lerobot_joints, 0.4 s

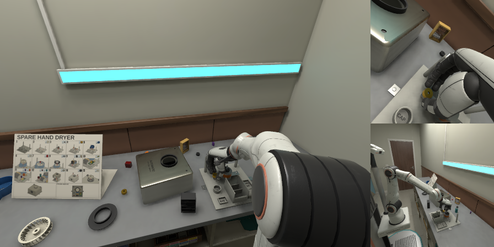R joints 28 3 120 32 39 -78, 562 -159 48, 1 0 -100, 99 16 1, 26, tips 21 42 177, 33 88 177, 9 91 178, -14 57 94, -30 56 85. Torso joints 413. Base. Camera 29 133 649, 86 -21 -47, -24 -97 0
{"j1.pos": 28.3, "j2.pos": 2.6, "j3.pos": 119.8, "j4.pos": 31.8, "j5.pos": 38.9, "j6.pos": -78.3, "grip.pos": 19, "thumb_x.pos": 21.3, "thumb_y.pos": 42.2, "thumb_z.pos": 176.8, "index_x.pos": 33.0, "index_y.pos": 87.8, "index_z.pos": 177.4, "middle_x.pos": 9.2, "middle_y.pos": 90.5, "middle_z.pos": 177.7, "ring_x.pos": -14.0, "ring_y.pos": 57.0, "ring_z.pos": 94.2, "little_x.pos": -29.9, "little_y.pos": 55.6, "little_z.pos": 84.8, "t1.pos": 413.5, "forward.pos": 0.0, "left.pos": 0.0, "turn_left.pos": 0.0}

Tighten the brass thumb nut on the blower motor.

{"j1.pos": 28.1, "j2.pos": 3.3, "j3.pos": 119.1, "j4.pos": 30.8, "j5.pos": 40.1, "j6.pos": -78.9, "grip.pos": 21, "thumb_x.pos": 21.4, "thumb_y.pos": 41.9, "thumb_z.pos": 176.9, "index_x.pos": 34.2, "index_y.pos": 93.4, "index_z.pos": 178.8, "middle_x.pos": 9.2, "middle_y.pos": 90.7, "middle_z.pos": 177.8, "ring_x.pos": -14.1, "ring_y.pos": 57.0, "ring_z.pos": 94.6, "little_x.pos": -29.5, "little_y.pos": 55.6, "little_z.pos": 84.8, "t1.pos": 413.4, "forward.pos": 0.1, "left.pos": 0.2, "turn_left.pos": 0.0}
